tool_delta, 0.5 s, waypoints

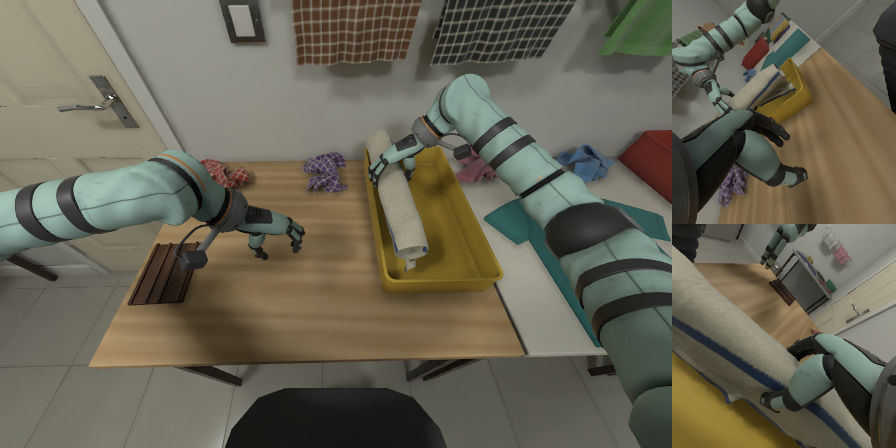R 128 385 431, 1 100 0, -100 1 -3, 51, tips 13 10 104, 18 73 105, 4 74 105. L -103 381 240, 0 100 0, -94 0 -34, 43, tips 13 -11 105, 18 -67 106, 3 -67 106. Base. Head 0 43. Camera 542, 0 78 62, 100 0 0

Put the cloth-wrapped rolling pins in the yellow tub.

R500501499500500500485t501520497i500486499m500492499 L499501500500500500499t500500500i500500500m500500500 B500495500
